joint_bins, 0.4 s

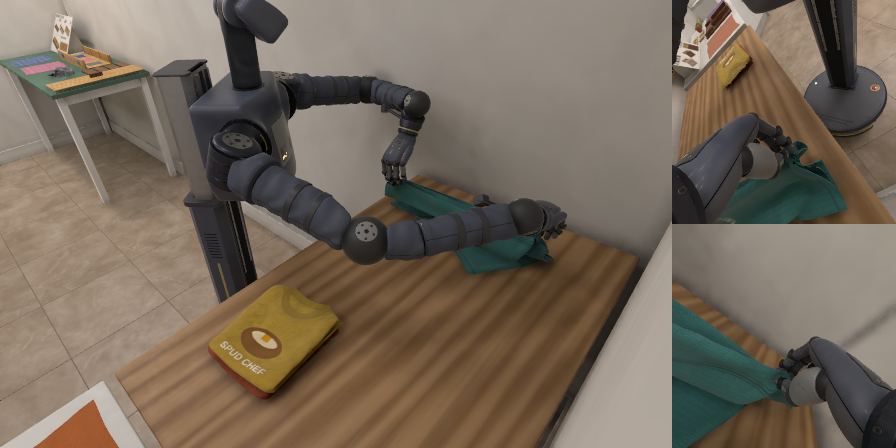R joints 69 26 -57 49 101 -50 -49, 751 -146 897, 22 28 -93, 57 74 36, 0, tips 19 47 121, 22 61 126, 4 56 125, -12 52 122, -28 54 109. L joints 75 41 -74 108 105 -86 -62, 419 115 897, 11 14 -98, 60 78 18, 0, tips 14 -53 119, 25 -56 125, 4 -60 126, -13 -53 122, -28 -53 109. Torso joints 622. Base. Camera 394 -962 1509, -12 80 -59, 99 12 -5

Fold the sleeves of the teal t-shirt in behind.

119 137 131 139 129 130 126 0 128 128 128 128 128 128 128 128 128 128 128 128 128 128 128 123 124 124 134 121 135 136 0 128 128 128 128 128 128 128 128 128 128 128 128 128 128 128 128 128 128 128
